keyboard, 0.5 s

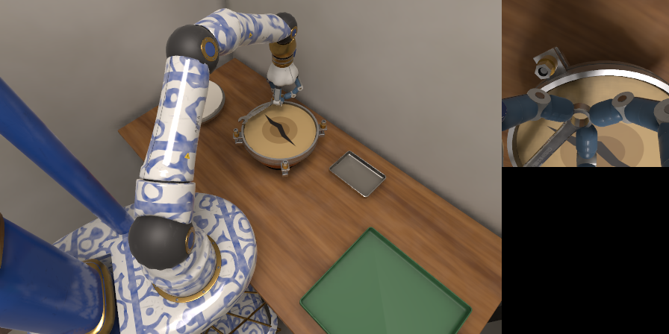R 51 721 736, 1 100 1, 62 0 -79, 14, tips 0 -19 132, 11 6 131, -11 8 131. Base. Camera 1642, -6 83 55, 100 7 0

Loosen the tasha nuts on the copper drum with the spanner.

> a2 f7 w2 q1 x14 middle -1 -1 0
